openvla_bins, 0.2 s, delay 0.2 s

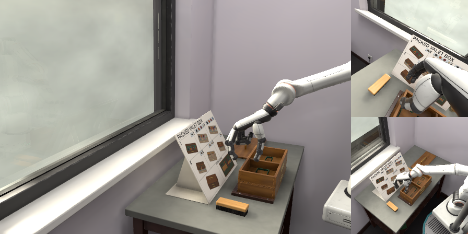R 278 154 1393, -5 100 6, -96 -6 28, 62, tips 21 25 177, 34 108 178, 9 108 178, -14 57 94, -30 55 85. Base. Camera 703, 1 -96 -27

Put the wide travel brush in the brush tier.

121 133 120 136 102 123 116 128 128 128 128 128 128 128 128 128 128 128 128 128 128 128 128 128 128
